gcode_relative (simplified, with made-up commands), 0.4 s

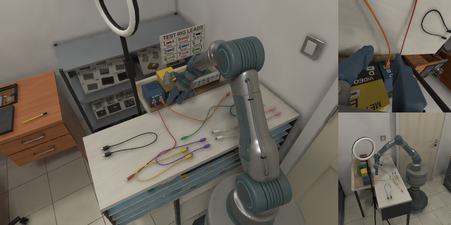R 639 23 95, 21 51 -84, -1 86 52, 50. Base. Camera -101 351 873, 63 -27 -73, -45 -89 -6

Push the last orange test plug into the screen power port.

G91 G1 X-4.3 Y-72.7 Z5.7 A-6.4 B1.7 C-13.5 S60.0
